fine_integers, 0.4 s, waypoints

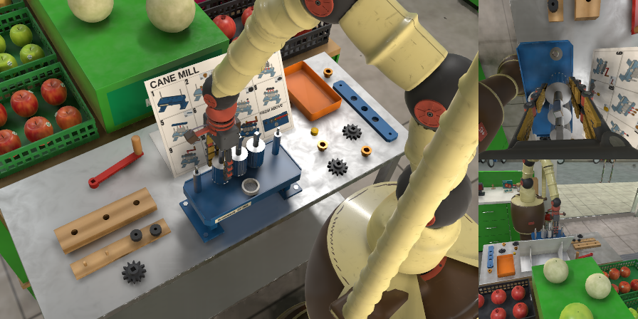R 486 166 160, -1 0 -100, 100 -4 -1, 49. Base. Camera -171 591 1233, 48 -36 -80, -56 -83 3
48602,16622,16015,-22581,-21797,98,4873,0,0,0

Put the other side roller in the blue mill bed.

48700,16615,15936,-22577,-21798,111,6383,0,10,4
